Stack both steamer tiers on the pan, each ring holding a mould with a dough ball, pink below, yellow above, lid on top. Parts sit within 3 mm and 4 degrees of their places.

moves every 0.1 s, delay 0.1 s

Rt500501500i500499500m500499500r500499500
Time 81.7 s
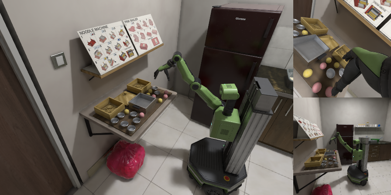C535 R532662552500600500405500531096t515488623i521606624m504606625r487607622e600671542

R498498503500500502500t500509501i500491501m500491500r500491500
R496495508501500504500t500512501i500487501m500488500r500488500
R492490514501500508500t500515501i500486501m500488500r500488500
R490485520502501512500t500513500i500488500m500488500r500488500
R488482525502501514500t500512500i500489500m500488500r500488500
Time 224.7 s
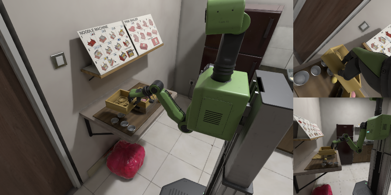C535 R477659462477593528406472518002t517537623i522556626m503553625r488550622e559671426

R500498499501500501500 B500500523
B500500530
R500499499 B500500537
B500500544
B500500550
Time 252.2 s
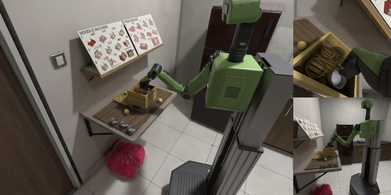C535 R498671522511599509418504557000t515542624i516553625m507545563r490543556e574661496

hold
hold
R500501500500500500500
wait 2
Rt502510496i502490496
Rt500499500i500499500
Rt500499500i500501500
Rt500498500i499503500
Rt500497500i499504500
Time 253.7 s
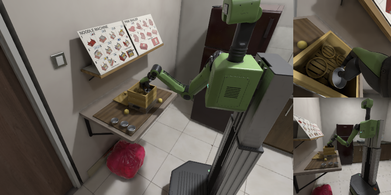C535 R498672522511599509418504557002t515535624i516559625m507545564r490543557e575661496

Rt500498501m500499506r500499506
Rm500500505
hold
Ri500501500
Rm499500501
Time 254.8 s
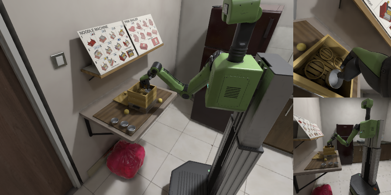C535 R498665522510599510418503557006t515532625i515562625m506544574r490540566e572660497

R501470499504499506500
R501475500503499505500
R501485500502500504500
R500494500501500502500
R500499500
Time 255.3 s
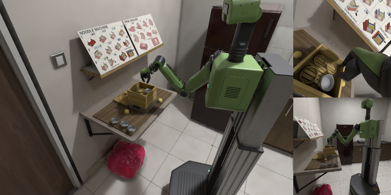C535 R498652522501599516418492556006t515532625i515562625m506544574r490540566e570657499

hold
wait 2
B500500504
B500500518
B500500536
R499500499 B500500552
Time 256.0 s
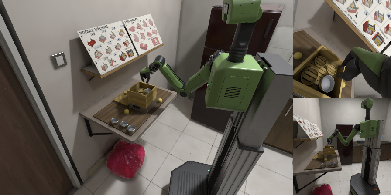C535 R496652520501599516417492555006t515532625i515562625m506544574r490540566e568657499

R498500498 B500500560
B500500561
B500500556
B500500545
B500500528
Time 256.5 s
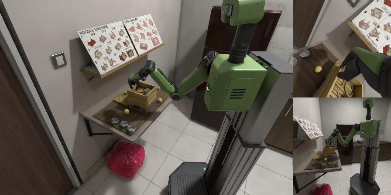C535 R476652494497599516407492536006t515532625i515562625m506544574r490540566e551657488

R501500501
hold
hold
hold
R500500499
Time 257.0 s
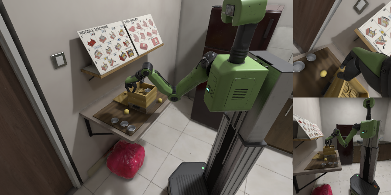C535 R473652487497599516405492531006t515532625i515562625m506544574r490540566e548657485

hold
hold
R499506495500498501500
R498514488499495502500
R498523481499492503500
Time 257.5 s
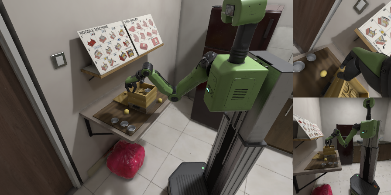C535 R473653487496599516405491530006t515532625i515562625m506544574r490540566e549658485

R497529477499491504500
R496532474498490504500
R496533473497491505500
R496533474497492505500
R497532474497492505500
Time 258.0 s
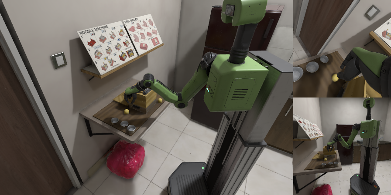C535 R471668474487599511402485515006t515532625i515562625m506544574r490540566e560666476

R497532475497493505500
R497531476497494506500
R497528477497495505500
R497525479497496505500
R497519484498497504500
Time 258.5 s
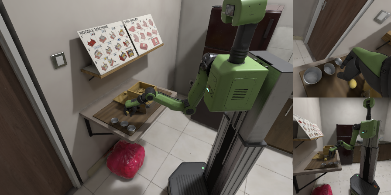C535 R468685461477597504403477504006t515532625i515562625m506544574r490540566e571671465

R499514489499498503500
R500507494
R500502498
hold
hold
hold
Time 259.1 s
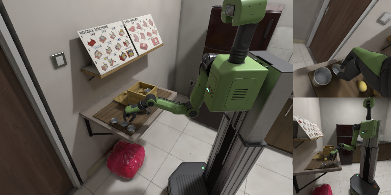C535 R467691456472596501404472501006t515532625i515562625m506544574r490540566e574672461

R500509500
R500518499499500500500
R500520499
R500516500
R500509500
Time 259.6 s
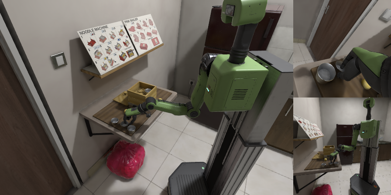C535 R467698456472596500404472501006t515532625i515562625m506544574r490540566e576672461

hold
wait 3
Rt500506500i501496500
hold
Rt500506500i501495500
Rt500506499i500496500
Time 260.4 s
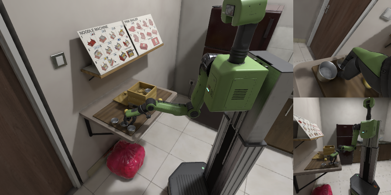C535 R467699456472596500404472501001t515536625i516559625m506544574r490540566e576673461

Rt500505499i500496500
Rt500505500i500495500
Rt500503499i500496499
Rt501511496i502488495m501500498r500500498
Rt502519491i504481490m501500497r500500497
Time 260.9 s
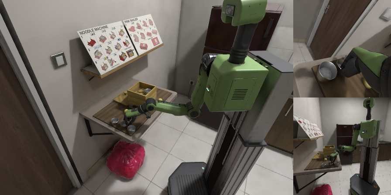C535 R467699456472596500404472501000t515540625i516555626m506544574r490540566e576672461

Rt503522490i504479490m500500497
Rm500500497r500500497
R500494500m500500497r500500497
R500485500500500501500i504479490m500500497
R500473500500500503500m500500497r500501497
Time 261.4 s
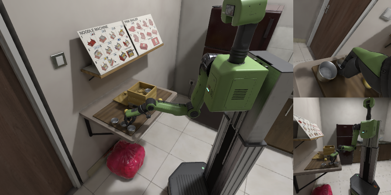C535 R467699456472596500404472501000t515542624i517554625m506544569r490540561e576672461

R501461500500500505500
R502453502501500506500m500500497r500501497
R503450505501501507500
R504452512500503506500m500500497r500501498
R507456522500506504500
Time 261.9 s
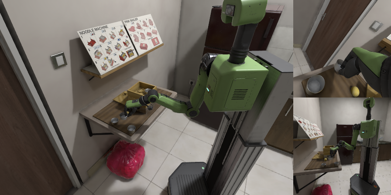C535 R468677457463593501407463502000t515542624i516554625m506544565r490541557e574672463

R510463532500509501500
R512471539500512499500m500501499r500501500
R513477544500514497500
R513479546500515497500
R513481546501516497500
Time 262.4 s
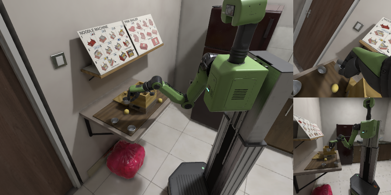C535 R473659475463593507409462518000t515542624i516554625m507545563r490543556e570668482

R513482545501517498500
R513484544500518498500
R512488542500518498500
R510499538499517497500
R509513532498515495500
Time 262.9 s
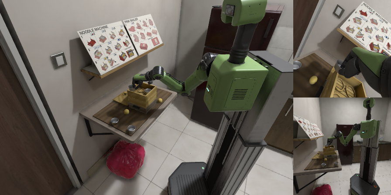C535 R481650499471594518418466547000t515542624i516554625m507545563r490543556e569657504

R507522523497511495500
R503523512497506495500
R501517504498503496500
R500507501
R500501500
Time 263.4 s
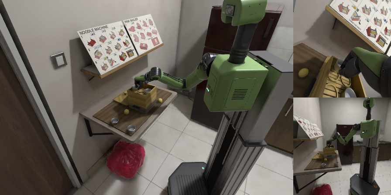C535 R484660509482597518426475562000t515542624i516554625m507545563r490543556e572655509

hold
hold
hold
R501506500500499501500
R501512500500498502500
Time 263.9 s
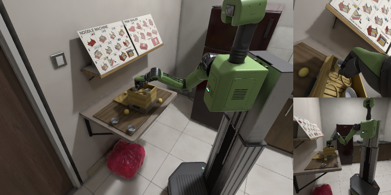C535 R484660509482597518426475562000t515542624i516554625m507545563r490543556e572655509

R502516500500497502500
R502518500499497501500
R501517500
R500513500499499500500
R500510499499499500500
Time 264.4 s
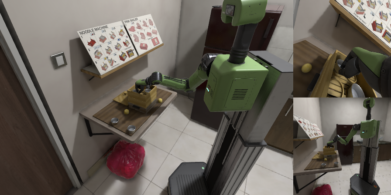C535 R484669509480597516424474559000t515542624i516554625m507545563r490543556e579655510

R501507499
R501503499
hold
hold
hold
hold
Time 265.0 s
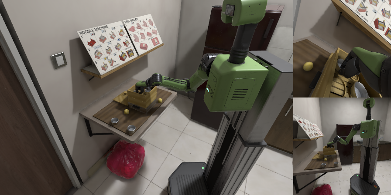C535 R485671509480597515423475559000t515542624i516554625m507545563r490543556e580656509

Rt502511496i502489496
Rt500499500i500499500
R500499499t500498500i500501500
R500498499t500498500i500502500
Rt500497500i499504500
R499498500i499504500
R500493500t500497500m500500501
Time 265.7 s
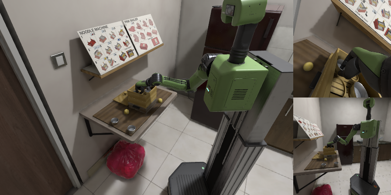C535 R485671509480597515423475559000t515538624i516557625m507545563r490543556e580656509

R500488500501501500500t501497500m500501503r500498504
R500481500502501501500i500501500m500499506r500499505
R500475498503500502500t500498500i500501500m500497506r500499505
R496467493503497505500t500498500m500499506r500499505
R490466486503494507500m500500505r500499505
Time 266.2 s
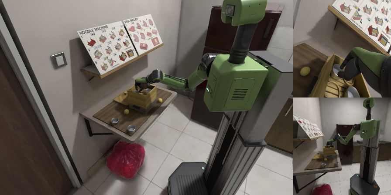C535 R484661508477596518424471558003t515534624i516560625m507543569r490541561e577654510

R482481475499491506500
R474501466496489504500
R471514463495488502500m500500501
R472520464495488501500
R472522464496489501500
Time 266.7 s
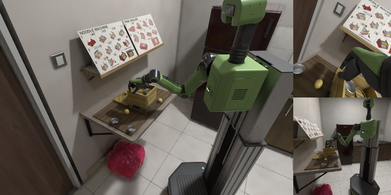C535 R472658493467594509417467545004t515533624i516560625m507544574r490541566e568660499

R472523464496489501500
R473523464497489502500
R473524464498490502500
R474527466499490501500
R477532469499491500500
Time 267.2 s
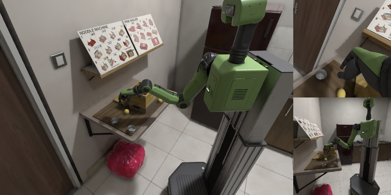C535 R456671473465594497410467529004t515533624i516560625m507544574r490541566e562666477

R482537476499494498500
R487538483499496497500
R493532491500498497500
R497524496500499497500
R499512499
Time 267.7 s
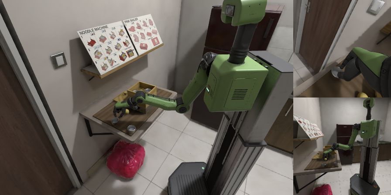C535 R449689463470595493406472521004t515533624i516560625m507544574r490541566e558667466

R500504500
hold
hold
hold
R501508500t500498500i500502500
R501517500
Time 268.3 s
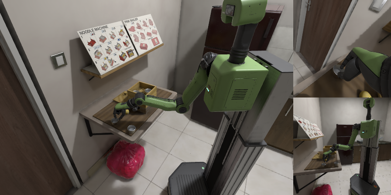C535 R449691463471595493406473521004t515533624i516560625m507544574r490541566e558667466

R501520500
R500516500
R500509500500500500500
hold
hold
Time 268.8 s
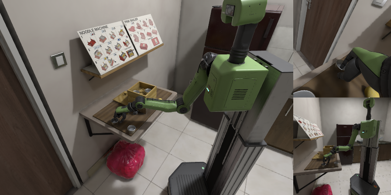C535 R449699463471595492406473520007t515531624i516562625m507544574r490541566e559668466

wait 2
Rt500504500i500495500
hold
Rt500504500i500495500
Rt500504500i501495500
Ri501495500
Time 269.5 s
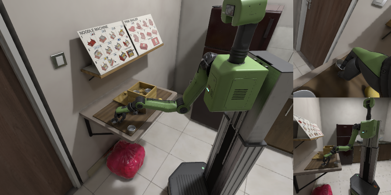C535 R449699463471595492406473520000t515535624i516557626m507544574r490541566e560668466

Rt500503500i501495500
Rt500504500i500496499
Rt500499500i500498499
Rt501508497i502490496m500500499r500500499
Rt501516493i503482492m500500497r500500497
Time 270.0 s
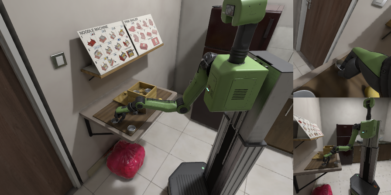C535 R449699463471595492406473520000t515537624i516553626m507544574r490541566e560668466

Rt502522491i504478490
Rt502518493i501482492m500500497r500500497
Rt503510497i498490496m500500497r500500497
Rt505508498i500492497m500500497
Rm500500497r500500497
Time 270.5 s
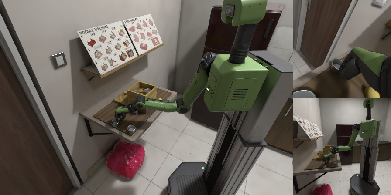C535 R449699463471595492406473520000t513539623i517551625m507544569r490541561e560668466

Rm500500497
Rm500500497r500501497
R500495500500500501500
R500485500t504509497m500500497r500501498
R500471500500500503500
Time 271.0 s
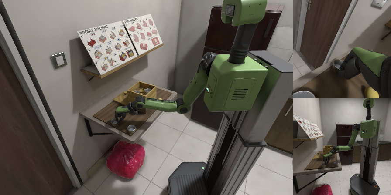C535 R449698463470595492406472520000t514539624i517552625m507544565r490542557e560668466

R501457500501500505500
R502450500501500507500t504509497m500501499r500501499
R501446500501500508500
R504446503501501508500t504510496i501490496
R508448509500503507500t505513495i502488495
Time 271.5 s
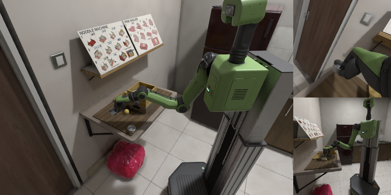C535 R449672464459591494410461520000t514539624i517552625m507545562r490543556e559667467

R514455520498506504500t505515495i502486494
R521465531497510500500t505517494i503484493
R526476538496514497500t505519493i503482492
R529485542496516495500t506521491i504480490
R529490543497517495500
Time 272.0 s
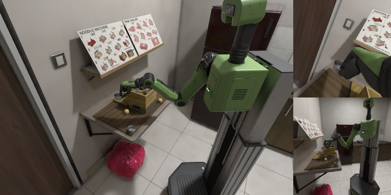C535 R460653478456590497416460538000t515540624i517551625m507545562r490543556e559664481

R529492542498518495500
R528492542498518496500
R527493541499519496500
R527493540499519497500
R526493538500519498500
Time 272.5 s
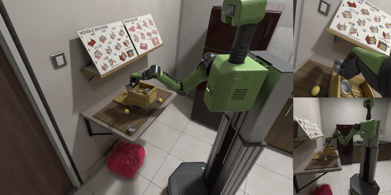C535 R476649501464593507431468565000t515540623i517552625m507545562r490543556e565657503

R525496536500519498500
R523501534500518497500
R520509530499517496500
R516519525497516494500t506517493i503483492
R511525518495514494500t505510496i501489496
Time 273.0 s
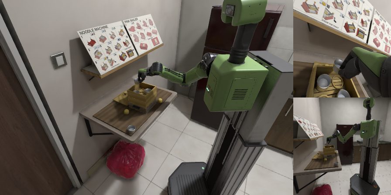C535 R488650519473595517455472585000t515540623i517552625m507545562r490543556e572647517

R505525509495509495500t505508497i501491497
R502518503497504496500
R501507501499501498500
R500501500
R500500500500500500500
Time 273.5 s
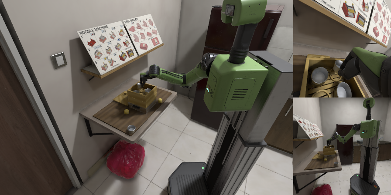C535 R491660523481597514464480591000t516539623i516552626m507545562r490543556e573648516

hold
hold
R500505501499501500500
R501511503499502500500
R502516504499501500500
R501517503499500500500
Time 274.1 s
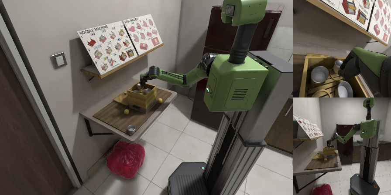C535 R491663524482598513466482592000t516539623i516552626m507545562r490543556e574649516

R501513501499500500500
R501510499499500500500
R501511497499500500500
R501511496498499500500
R501507497t503509497
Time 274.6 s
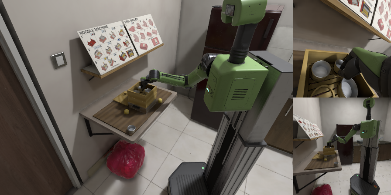C535 R491670523482598510465484592000t516539624i517552626m507545562r490543556e577650515

hold
hold
R500500500
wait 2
Rt501505499i501496499
R500499500t500501500i500501500
Rt500499500i500502500
R500499500t500498500i499503500
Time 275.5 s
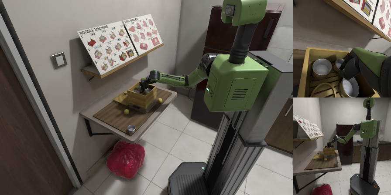C535 R492671523482598509465484592000t516537624i517553626m507545562r490543556e578651514

Rt500496500i499503500
R500497499500500500500t500495500i499506500m500500502r500499502
R500492499501500500500t500497500i499506500m500497504r500499505
R500487500t500499500m500500505r500499505
R500480500502500501500t500501500m500500504r500499506
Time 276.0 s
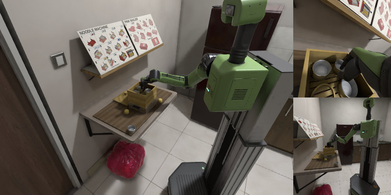C535 R492669523482598510465484592004t515532624i516559626m507543566r490542559e577651515

R500472499504499502500m499500507r500499505
R500462496506496505500r500499504
R499457491507492506500m500500505
R495467478504488505500r500500501
R490483465500485502500r500500501
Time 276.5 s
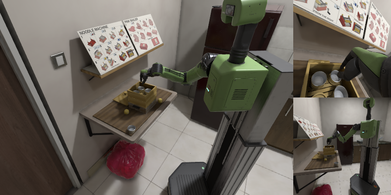C535 R491650520473595518459472587004t515533624i515561626m506543574r490540565e574646519

R486502458496484498500
R484516457494484495500
R485522456494484494500
R485523456494484494500
R485524456494484494500
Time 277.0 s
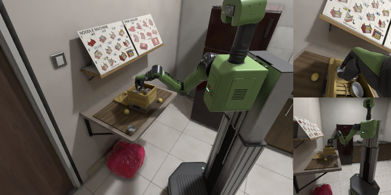C535 R484655497476597502433482573004t515533624i515561626m507544574r490540566e567657503

R485524456495484494500
R485523456496483494500
R485523455496483495500
R486524455497483496500
R486523456497483496500
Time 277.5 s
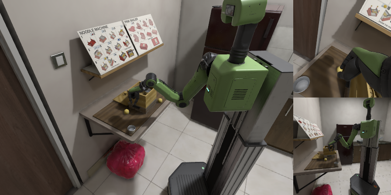C535 R476668473489599488413496549004t515533624i515561626m507544574r490540566e561666479

R485524456498483496500
R485526457499483496500
R487530461499485496500
R489531467499487496500
R493529478500491496500
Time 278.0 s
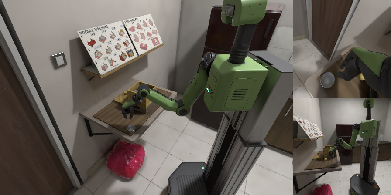C535 R469683451502599484402505521004t515533624i515561626m507544574r490540566e558667460

R497523489500496497500
R499513496
R500504499500500500500
R501500500500500500500
hold
